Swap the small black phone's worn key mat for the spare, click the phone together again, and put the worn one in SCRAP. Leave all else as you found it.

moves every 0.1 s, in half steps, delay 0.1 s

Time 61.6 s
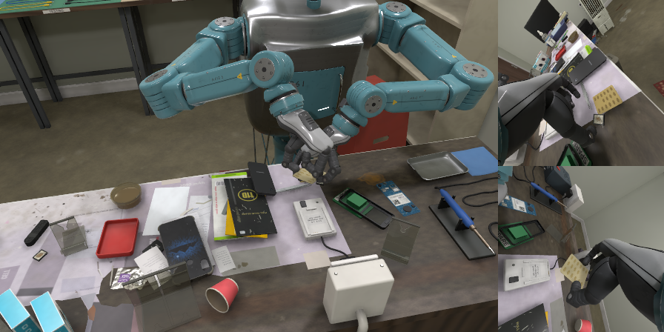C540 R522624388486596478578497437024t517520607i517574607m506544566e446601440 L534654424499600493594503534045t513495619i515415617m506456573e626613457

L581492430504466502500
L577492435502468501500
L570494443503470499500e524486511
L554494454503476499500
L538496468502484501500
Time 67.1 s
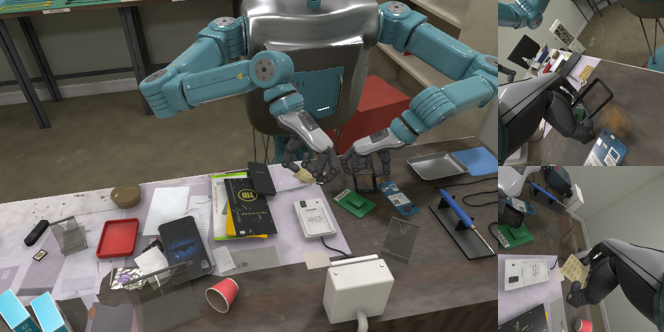C540 R522624388486597478578497437024t517520607i517574607m506544566e446601440 L561653423495600493600504493032t516485612i516422612m506455563e641614466

L502508530500538500500
L503508529500536500500
L504506530498536499500
L503506531498538499500
L502508530498536499500
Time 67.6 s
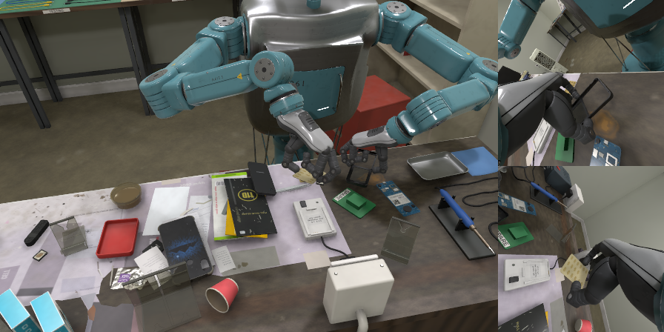C540 R522624388486596478578497437024t517520607i517574607m506544566e446601440 L562655432493600494590503456032t516485612i516422612m506455563e640615466

L503510529498534499500t499497499
L503516524500528500500
L500522516500518500500e496504498
L501526507500508500500
L502524501
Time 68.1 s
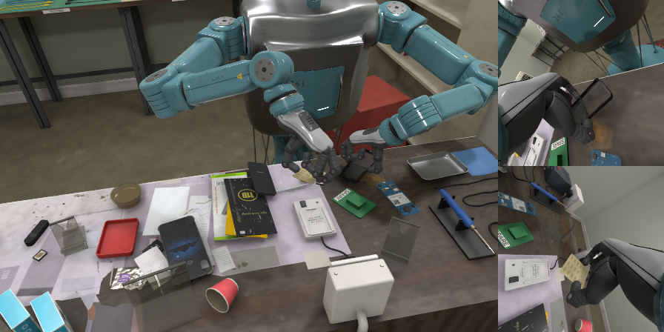C540 R522624388486596478578497437024t517520607i517574607m506544566e446601440 L563659438492600495577503436032t515485612i516422612m506455563e638617465

L500516500
L500506500
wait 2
L500500500t501498500i500501500
L500498500t501500500i500501500
L500496500t500501502i500499502
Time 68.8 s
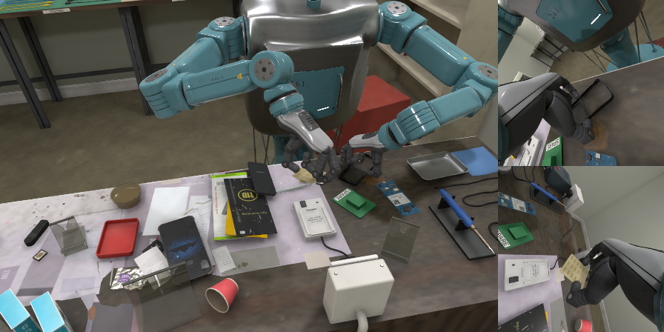C540 R522624388486596478578497437024t517520607i517574607m506544566e446601440 L563662438492600495576503436032t514485612i516422612m506455563e638618465

L500492500t500502503i500499503
L504474497500496500500
L508456493500490500500
L520462484500480500500t500501500i500499500m500501503
R501502503 L530482478500470500500t500502500i500498500m500502507
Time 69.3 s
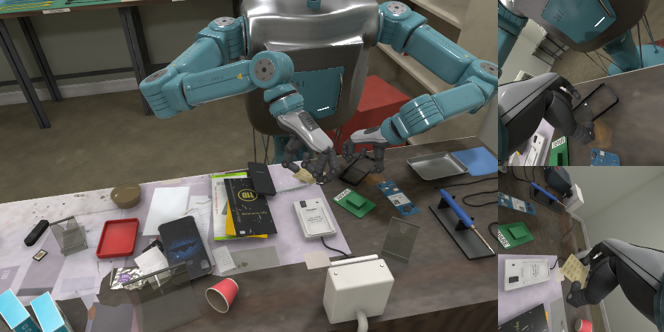C540 R522624388486596478578497437024t517520607i517574607m506544566e446601440 L564656437492600494579503438035t515487615i516420615m506455563e639616465

R513510514 L534494475500464500500i499497500m500502507
R525518530 L535494473500464500500m500501507
R539528549 L535494473500464500500m500500505
R552538563 L535496473500464500500i500499500e530488525
R559542571 L535496473500464500500
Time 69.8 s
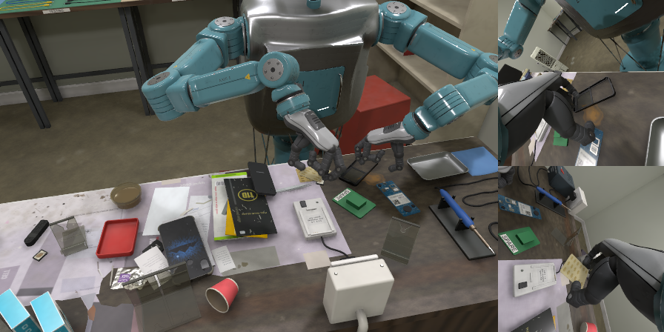C540 R526628394486596478578497437024t517520607i517574607m506544566e448603440 L572653430494600492594503465037t515489615i515417615m506457572e647614471

R562542575 L535494473500462500500m500500501
R562546575 L534494475500462500500
R564546576 L534494475498464499500
R564544576 L535494473498464499500
R562542575e567520491 L535494473500464500500
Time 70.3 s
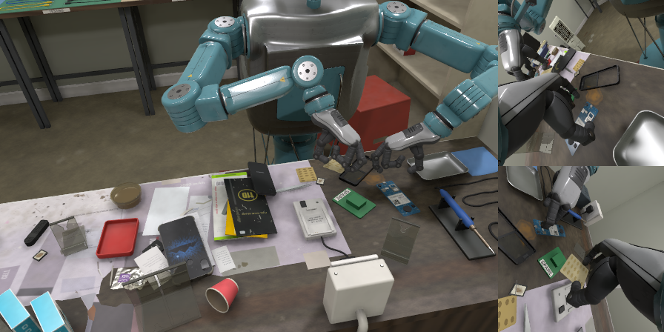C540 R543639414486596478578497437024t517520607i517574607m506544566e459609437 L582652423498600491600502498038t515489615i515417615m506457574e653612477

R562544575e572520494 L534494475500466500500
R563544573 L530494478500470500500
R559542571500500500500 L523496483499476502500
R551538564 L516498488500482500500
R541530550
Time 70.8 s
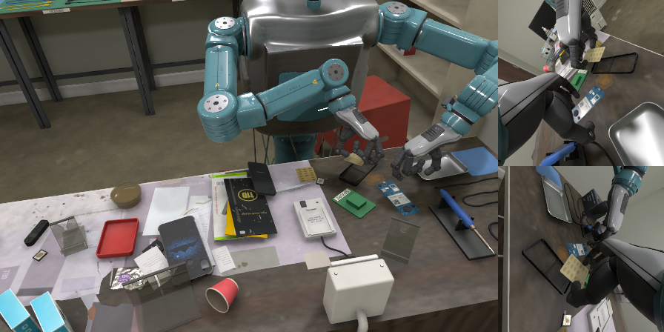C540 R559651433485596478578497437024t517520607i517574607m506544566e479616436 L590650417500600491596503527038t515489615i515417615m506457574e657610481

R529520534 L501498498498498499500
R515510518 L500500500
hold
hold
hold
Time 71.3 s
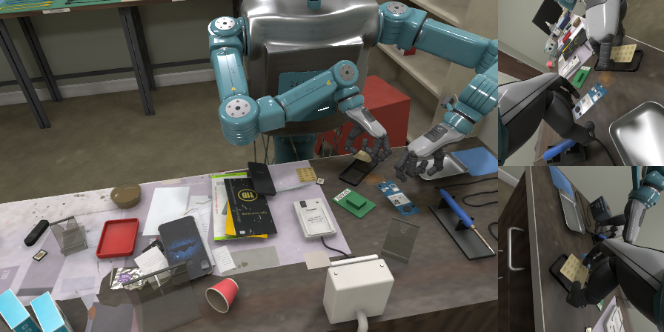C540 R566655441485596478577497437024t517520607i517574607m506544566e488620437 L591650416501599490595503531038t515489615i515417615m506457574e658610482

R502512501500504500500
R505524503500508500500
R506528501500508500500
R503522499
R500512500
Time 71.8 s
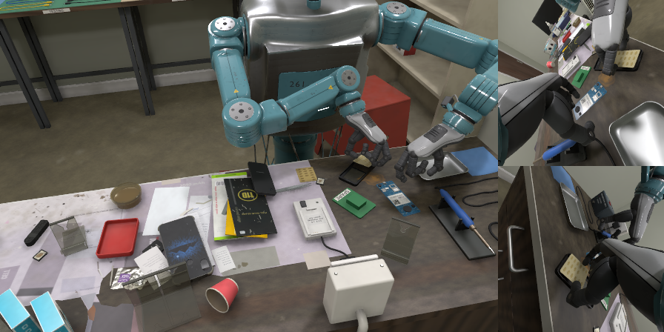C540 R567660441484596479574497433024t517520607i517574607m506544566e489622438 L591650416501599490595503531038t515489615i515417615m506457574e658610482

hold
hold
hold
Ri500498500 L488504493t500497496i500502497
Rt499499502i499502503m500500503 L475510487t500497500i500503500m500500499e485498481
Rt499494504i499506505m500500506 L465516481t500499497i500502497m500500501
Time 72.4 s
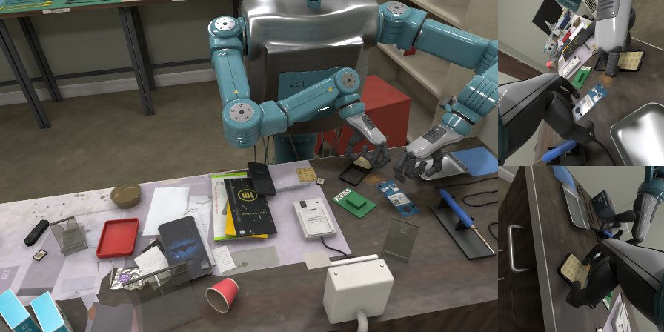C540 R567661441484596478575497433024t516520607i517574607m506544566e489623439 L589651416500600490595503531035t515488613i515418614m506457574e657610481

R498496499t498492505i499508505m500500506 L461518479t500499500i500501500m500499500
R489478499502496501500t499492504i499506503m500500506 L464518483t500497499i500503499m500500499
R477462496503492499500t499493503e471476486 L474514486t500500499i500499500m500499500
R451464489505482498500e432474486 L486506492t500498499i500502499m500500499
R429474484508472498500t500499500 L495502497t501497500i501503499m500500497
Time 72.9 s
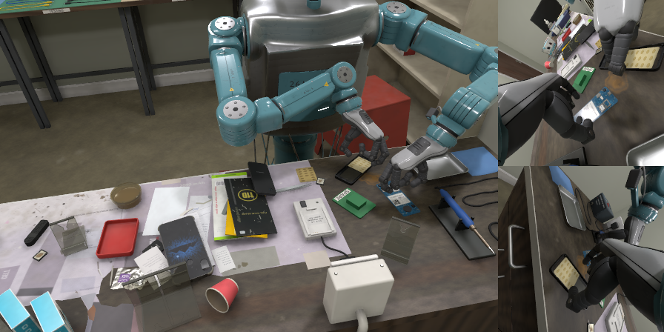C540 R563655441486597479578498437037t515511612i515581613m506544574e486620438 L581655411501600490595503531032t515486612i515420613m506456574e651612475

R416482484510468499500t500501499 Lt500501500i500499500m500500501
R414484483510468499500 Lt500499500i500501500m500501500
R414484483510468499500 Lt500498499i500502499m500500498
R414484483511468497500t500501500 Lm500500497
R414486483511466497500 Lm500500497
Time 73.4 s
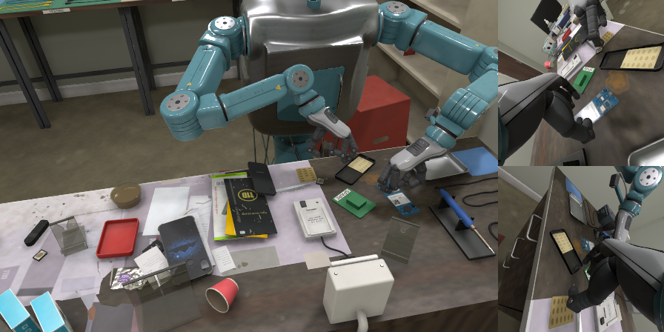C540 R541651437493599484592501462036t515511611i515582613m506544574e455616439 L581655411500599490595503531029t515484611i515423612m506456572e651612474

R412486482510466499500 Lt500503500i500496500m500500503
R413486480510468499500 Lt500501500i500499500m500500502
R415484481510468499500 Lt500499499i500501499m500500499
R414486483510466499500
R416486484510466499500e448478545 Lm500500497
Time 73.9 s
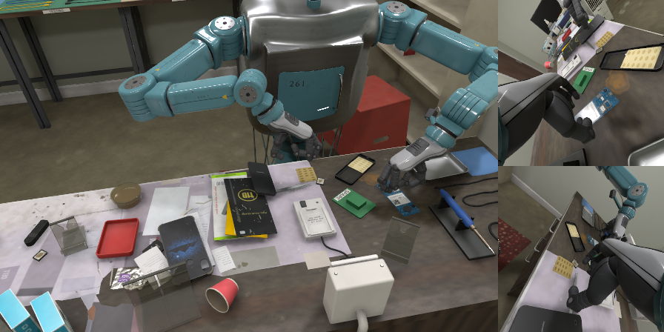C540 R518647432499600492600500491036t515512612i515582613m506544574e428610453 L581655411500599490595503531028t515483610i516423611m506456571e651612474

R422486485510468499500 Lt500503500i500497500m500500504
R430488487510472499500 Lt500501500i500499500m500500502
R445492488507478499500 Lt500499499i500501499m500500498
R461494492504484500500 Lt500502499i500498499m500500502
R480496496
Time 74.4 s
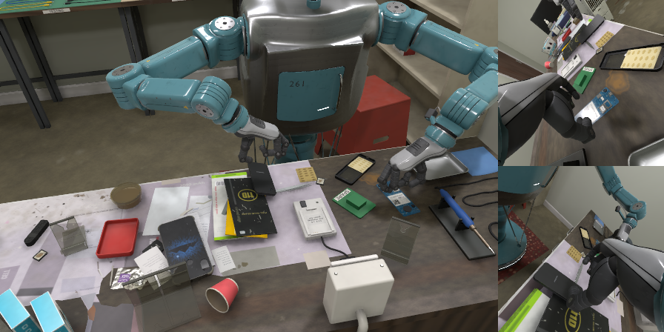C540 R500644429502600500599498516036t515512612i515582613m506544574e419607462 L580655411500599490595503531028t515483609i516424610m506456570e651612474

hold
hold
hold
L502518501
L502536501500498500500
L502540501
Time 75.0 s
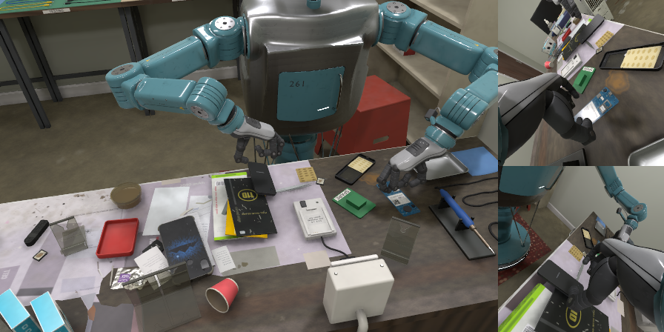C540 R499643429502600500598498518036t515512612i515582613m506544574e418607463 L581656411500599490595503531032t515486609i516420610m506457574e651613474

L500532500
L500518500
hold
hold
L499504502t501496498i501505498
L499506502
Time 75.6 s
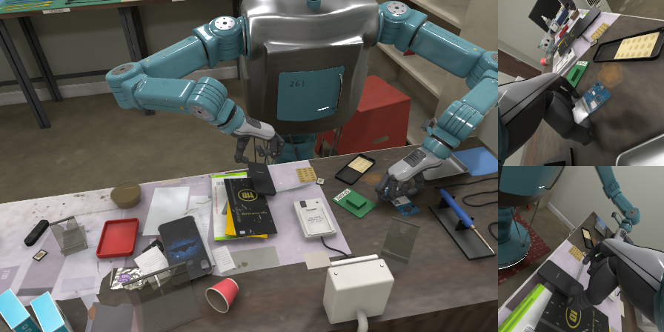C540 R499643429502600500598498518036t515512612i515582613m506544574e418607463 L581663411501599490595503532032t515485609i516420610m506457574e650616475

Lt501496498
Lt501495499i500504499
L500502500t501495500i500505500
Lt500497500i500502500
L500500500t500499500i500502499m500500499
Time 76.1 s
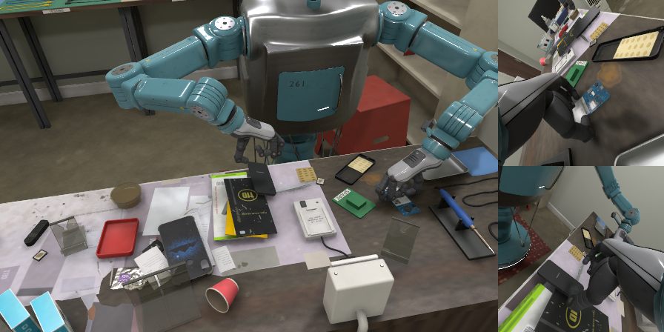C540 R499643429502600500598498518036t515512612i515582613m506544574e418607463 L581663411501599490595503532025t516481606i516426608m506457574e650616475

L500496500t500497499i501504498m500500497
L500492500
L500486500m500500497
L500478500m500500497
L501472498m500500497
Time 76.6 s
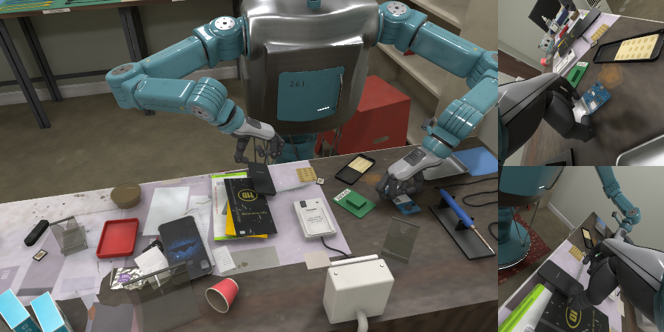C540 R499643429502600500598498518036t515512612i515582613m506544574e418607463 L581662411501599490595503532025t516481606i517426607m506457571e651615475

L501474498m500500497
L500480500
L500488500
hold
L500500500
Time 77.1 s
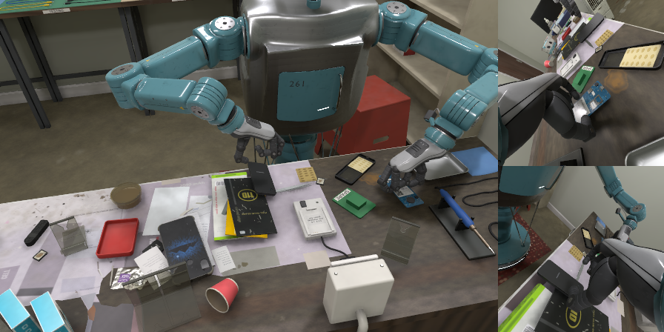C540 R499643429502600500598498518036t515512612i515582613m506544574e418607463 L581656411501599490595503532025t516481606i517426607m506457568e651613475

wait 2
Rt501498503i500503504m500500504
Rt502491509i501511510m499504522
Rt501484511i504519511m498526543
Rt501480508i505519507m498552546
Rt500484504i505510503m499553530
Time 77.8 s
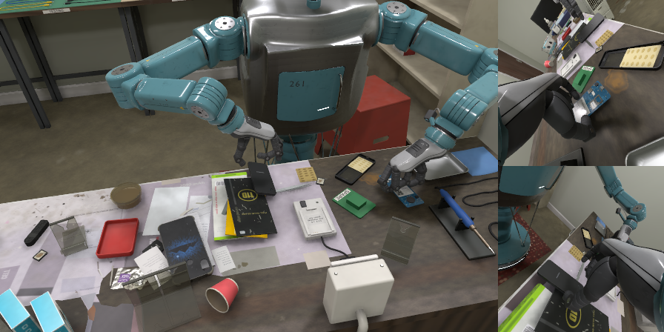C540 R499643429502600500598498518060t516501622i517597624m505554606e418607463 L581656411501599490595503532025t516481606i517426607m506457568e651613475

Rt501492501i503505500m500536510
Rt499496500m500520500
hold
R504500502500498500500t498503501i500498501m500497500
R519502503500494500500t499509501i500492501m500489500
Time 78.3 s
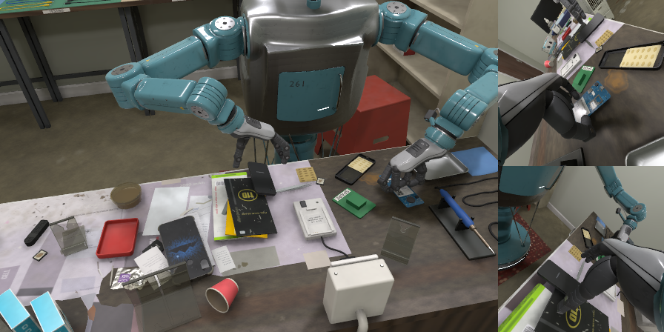C540 R499643429502600500598498518096t516488623i521606624m504605625e418607463 L581656411501599490595503532025t516481606i517426607m506457568e651613475

R539506508500490500500t500514501i500489501m500488500
R561508513499484502500t500513500i500487500m500489499
R579508518499480502500t500509500i500490500m500495500
R591510522500476500500i500496500m500496500e568510442
R597512523500474500500t500505500i500499500
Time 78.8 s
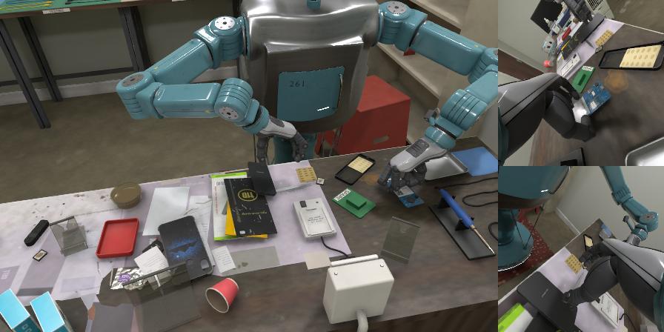C540 R513645432501600500595499531071t515504624i521589625m504590625e427610454 L581656411501599490595503532025t516481606i517426607m506457568e651613475

R598510521500474500500t500501500i500499500
R597510523500474500500
R597512523498474499500
R599510522498474499500e600502463
R599510522499474502500
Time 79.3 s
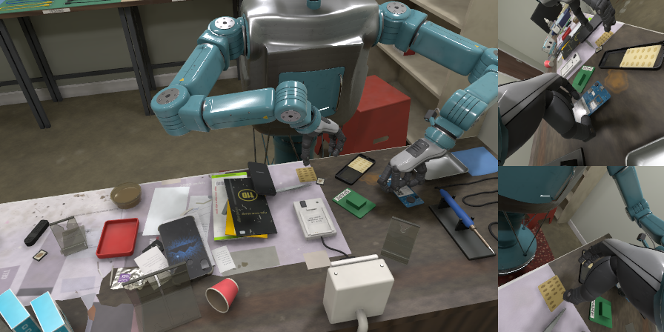C540 R537648437501600500586499551067t515506624i521588626m504589625e450613440 L581656411501599490595503532025t516481606i517426607m506457568e651613475

R597510523499474502500
R589510521498476499500
R579510518498480499500
R562508516500484500500
R543504510500488500500
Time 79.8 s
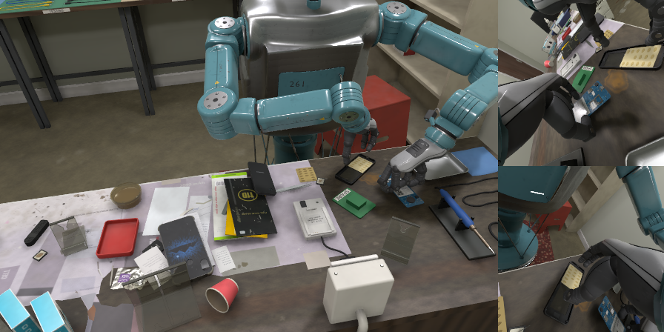C540 R563651443499600500571501570068t515506624i521588626m504588625e477613435 L581656411501599490595503532025t516481606i517426607m506457568e651613475

R522502505
hold
R500500500
hold
R500502500
R500518500
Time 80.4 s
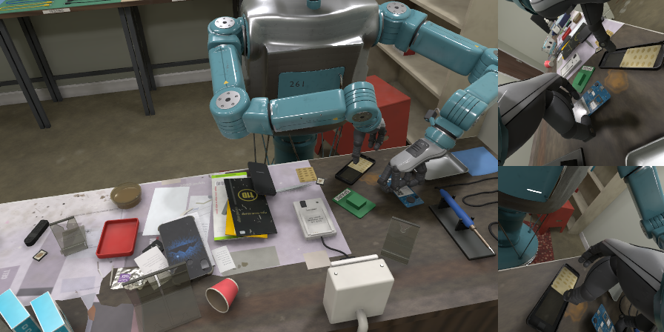C540 R567651444499600500569501573068t515506624i521588626m504588625e484613435 L581656411501599490595503532025t516481606i517426607m506457568e651613475

R497534501e494512503
R497536501
R500528500
R500516500
R500506500
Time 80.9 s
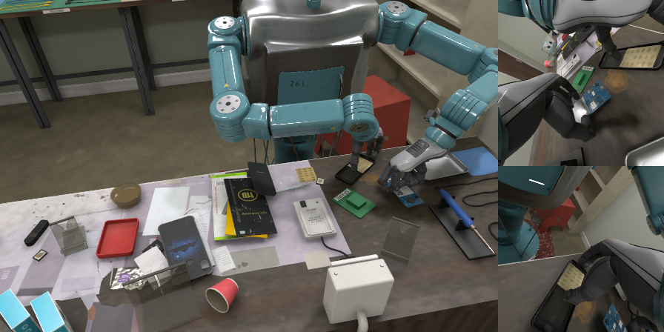C540 R567658444499600500569501573068t515506624i521588626m504588625e484616436 L581656411501599490595503532025t516481606i517426607m506457568e651613475

hold
hold
Rt500505500i500496500m500495500
hold
Ri500496500m500495500
Rt500504500i500495500m500496500
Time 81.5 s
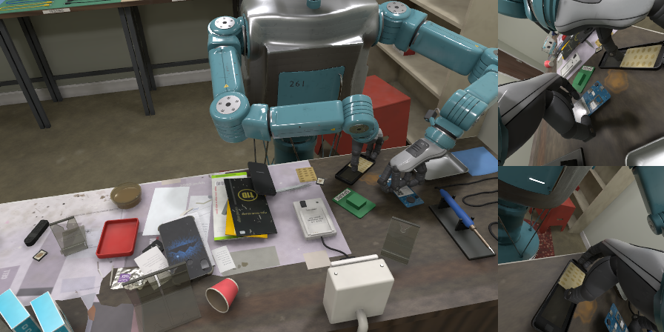C540 R567659444499600500569501573061t515509624i521585626m504585625e484617436 L581656411501599490595503532025t516481606i517426607m506457568e651613475

Ri500498500m500499500
Rt500507500i500496500m500498500
Rt500507500i500496500m500497500
hold
Rt500505499i500495499m500496499
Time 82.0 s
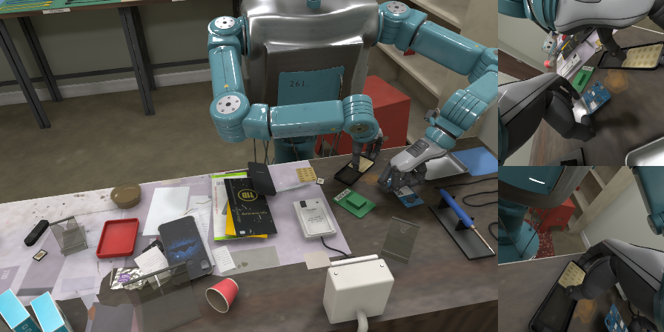C540 R567658444499600500569501573050t515516624i521581626m504581625e484617436 L581656411501599490595503532025t516481606i517426607m506457568e651613475

hold
Rt500502500i500497500m500497500
Rt500502500i500499500m500498500
Rt500501500m500499500
Rt500501500
R500496500t500500499i500500499m500501500
R500492500t500499500i500501500
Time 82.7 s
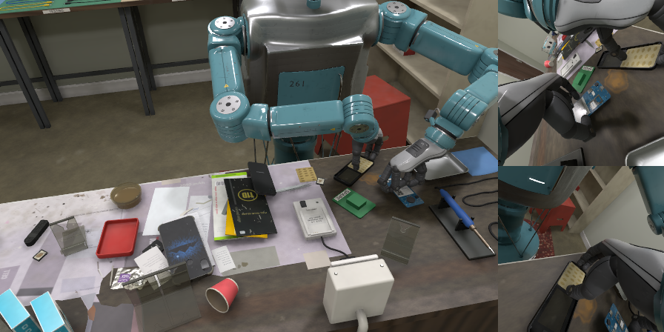C540 R567658444499600500569501573047t515516624i521578625m504579625e484617436 L581656411501599490595503532025t516481606i517426607m506457568e651613475

R500486500t500498500i500502500m500502500
R500482500t500497500i500503500m500503500
R500476500t500495500i500505500m500505500
R500474500t500495500
R500478500
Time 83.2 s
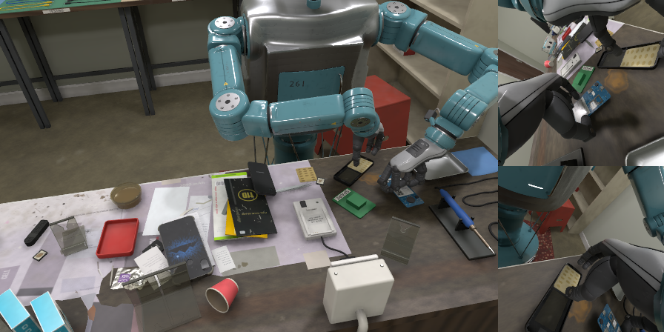C540 R567654444500600500569501573055t515512624i521583625m504583625e484615436 L581656411501599490595503532025t516481606i517426607m506457568e651613475

R500486500
hold
R500498500
hold
hold
R478498495499506502500t500495500i500505500m500505500 L496500507500508500500
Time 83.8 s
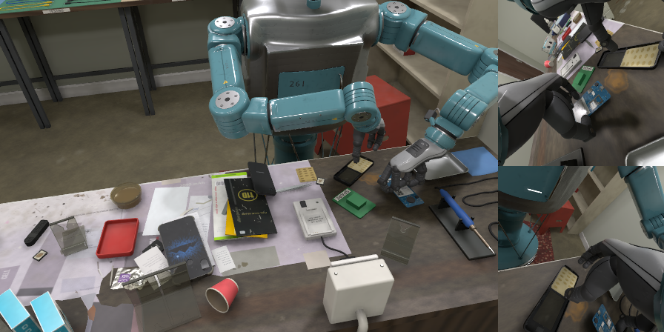C540 R567651444499600500569501573059t515510624i521584625m504584625e484613435 L581656411501599490595503532025t516481606i517426607m506457568e651613475

R454498489497512505500 L490500515500516500500
R427496483493520508500m500504500e425486496 L481498522497526501500
R409496480493526510500e406482501 L478498527497532501500e497498494
R397496476494528511500e398482508 L477498530497536501500
R393496476493530512500 L476498532498536499500
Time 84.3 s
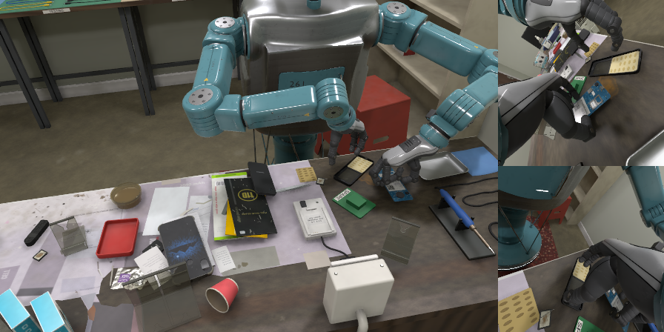C540 R553650441494600496578507562069t515505624i521589625m504589625e469611435 L578656415498599489599503515025t516481606i517426607m506457568e650613474

R391494475493530512500 L476500532498538499500
R391494475493530512500 L476500532497538501500
R391496475495530513500 L474500531499538502500
R394496474495528513500 L476500532499536502500
R397496476493528512500e423478545 L476498532497536501500
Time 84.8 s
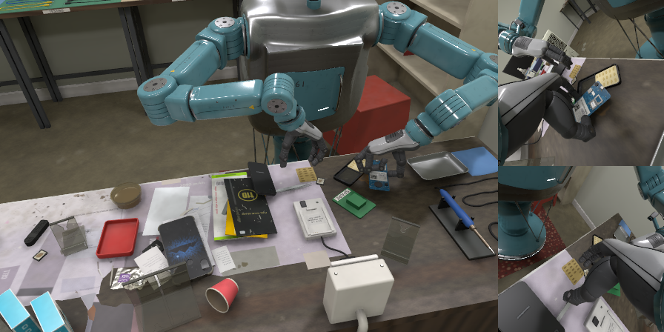C540 R520649433481598493591520535069t515505624i521589625m504589625e443607442 L570656425493599488597504477025t516481606i517426607m506457568e647615471

R407496479493526512500 L476498532498538499500
R427496483495520509500 L476498532498538499500
R449498486496514507500 L477500530497536501500
R474498493 L477500530499536502500
R492498498 L478500527499532502500e479496484
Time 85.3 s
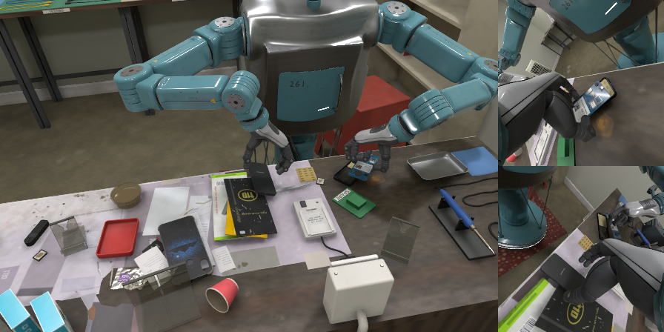C540 R500648429472596493594529517069t515505624i521589625m504589625e427603453 L564655434489599488584503446025t516481606i517426607m506457568e642616468

L484500521498526499500
L490498515498518499500
L493500508500510500500
hold
hold
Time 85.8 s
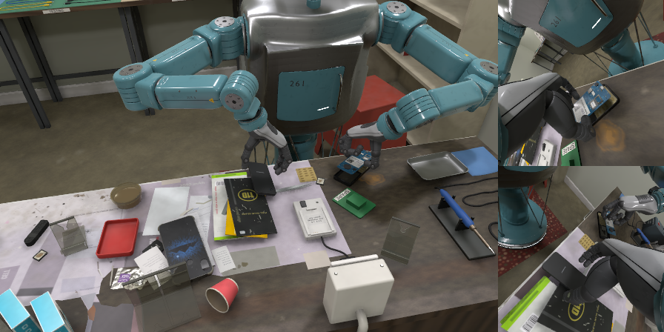C540 R500648429472596493594529517069t515505624i521589625m504589625e427603453 L560655438487599490573503431025t516481606i517426607m506457568e638616465

L500516500
L498530499
L498530499
L500520500
L500512500
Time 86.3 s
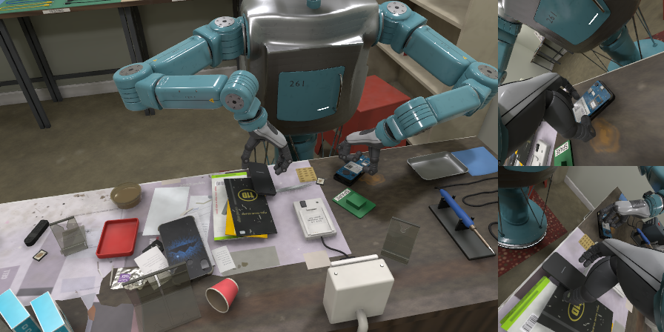C540 R500648429472596493594529517069t515505624i521589625m504589625e427603453 L560660438487599490573503431025t516481606i517426607m506457568e638618465

L500504500
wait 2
Lt499498499i500503499
Lt500499500i500501500
Lt500501500i500499500
Lt500502500
Li500497500
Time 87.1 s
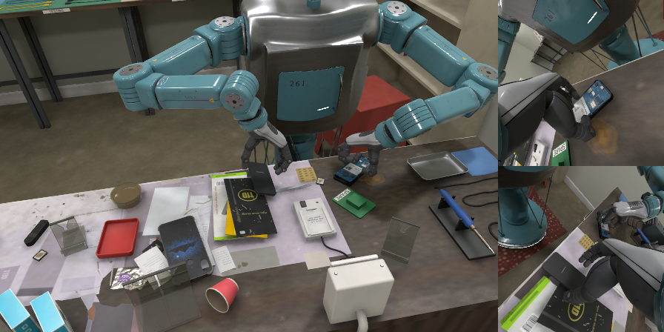C540 R500648429472596493594529517069t515505624i521589625m504589625e427603453 L560661438487599490573503432025t516481606i517426608m506457568e638619465

Lt499503501
Lt499506506i499494505m500500501
Lt499507506i499495505m500500504
Lt498507506m500500505
Lt497508505m500500505
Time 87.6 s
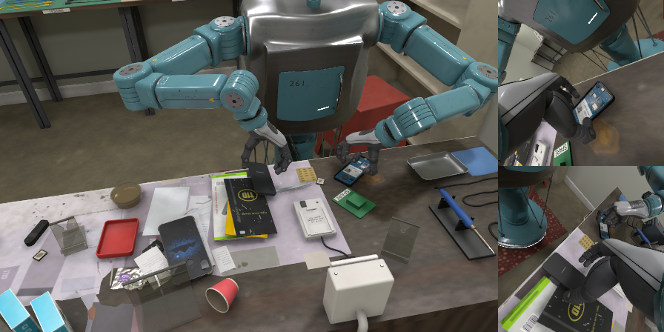C540 R500648429472596493594529517069t515505624i521589625m504589625e427603453 L560660438487599490573502432031t516484609i516419611m506457569e638618465

Lt499505503
Lt501499499
L500498500t500498498m500500501
L502484496499500497500t501497498
L505470496498498495500
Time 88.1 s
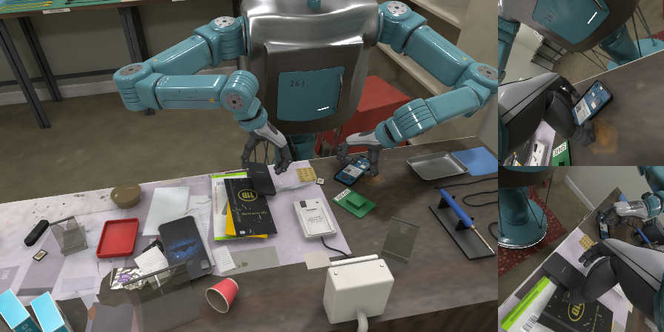C540 R500648429472596493594529517069t515505624i521589625m504589625e427603453 L560661438487599490573502432036t515489612i515418612m506457574e638619465

L507476490500498488500
L510490485498500483500
R500502500 L511498483500500479500
L514498483498500478500
L514498483498500478500
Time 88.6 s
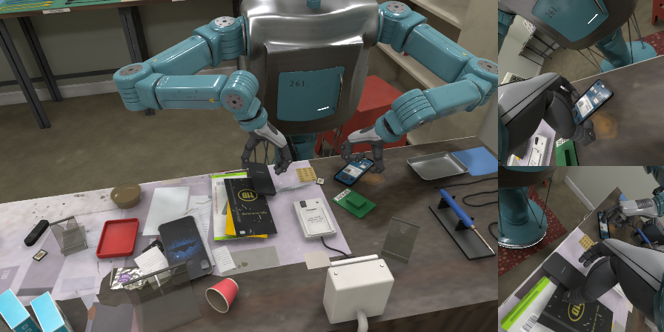C540 R500648429472596493594529517069t515505624i521589625m504589625e427603453 L563657434501599489573492432035t515488612i515418612m506457574e635614462

L513500484497500480500
L508506489499500486500
L507510492499498490500
L505508496
L501504498499500497500
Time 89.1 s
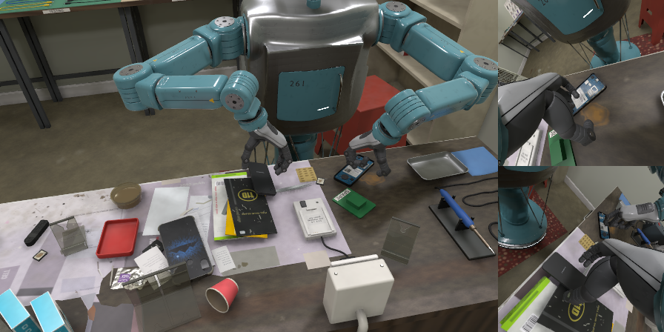C540 R500648429472596493594529517069t515505624i521589625m504589625e427603453 L566658431514598487571481433035t515488612i515418612m506457574e631610459

hold
L500500500
hold
L500504500
L500510500
L500514500
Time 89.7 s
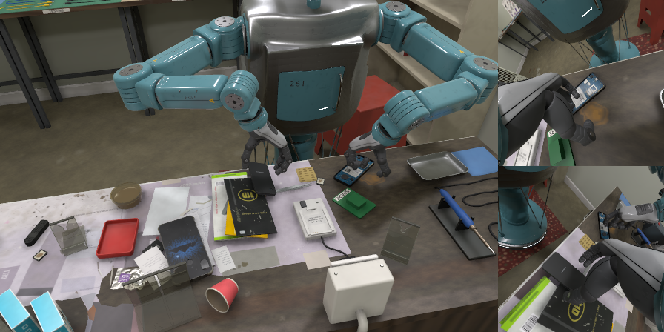C540 R500648429472596493594529517069t515505624i521589625m504589625e427603453 L566658431515598487571480433035t515488612i515418612m506457574e631611459

L500514500
L500514500
Li499498502
L504512497
Li499496503
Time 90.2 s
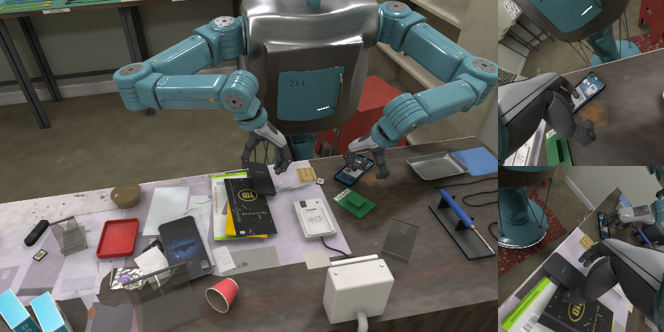C540 R500648429472596493594529517069t515505624i521589625m504589625e427603453 L566660431514598487571481432034t515488612i516421611m506457574e631612459

hold
Li499495503
hold
Li499494504
R501502498t500502500i500497500m500498500 L503510499
R501514498t500506500i500495500 L503500499i499493504
R501526498t500502500i500498500m500498500 L504488497
R500530500499500502500 L504468497498496499500i499493502
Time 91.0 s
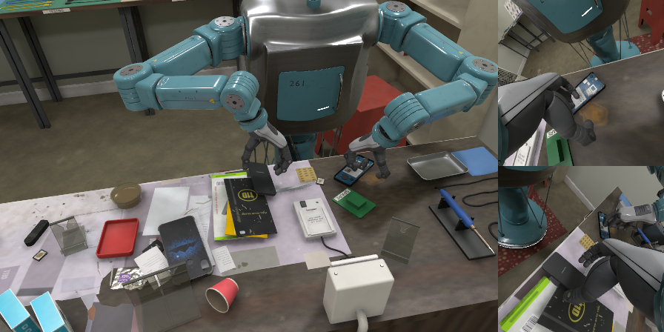C540 R500648429472596493594529517067t515506624i521588625m504588625e427604453 L566659431514598487571481432035t515488612i515420612m506457574e631611459

R499526502 L506452494500490500500i499497500
R499522502 L514460487500480504500i500503498
R498518499 L519480481499470506500i501505498
R501510498 L525494479501464507500i501504498
L525494479501464507500
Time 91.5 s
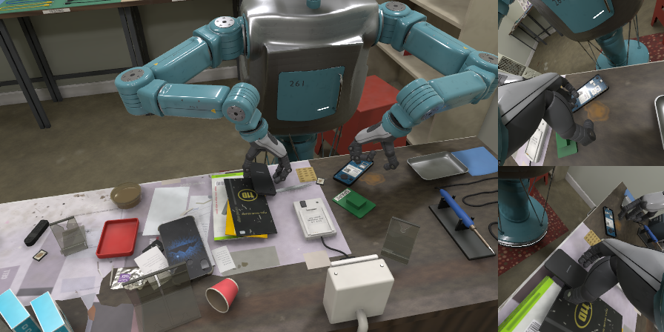C540 R500655429471595493594530517064t515508624i521586625m504587625e427606454 L568651429514598488578482441037t515488612i514415614m506457574e634608460

L526494478500464509500
L524494477498464508500
Ri500500501 L524496477499464506500e530496521
L523496478501464507500e528496520
L525494479500464509500e527498522
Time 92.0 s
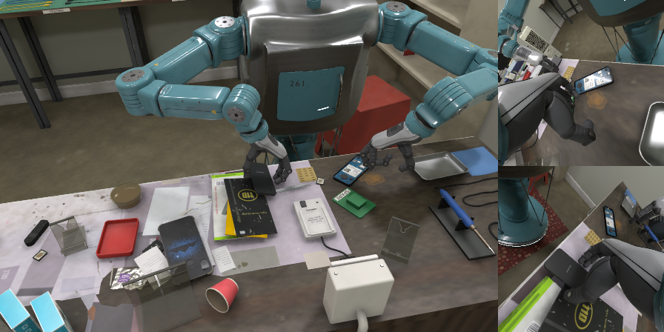C540 R500656429471595493594530517064t515508624i521586625m504587625e427607454 L576650423510599493596488473035t515488612i515418613m506457574e642609466

L525494479500464509500
L525494479498464508500
L523496478498466508500
L523496478501468507500
L521496482501470507500
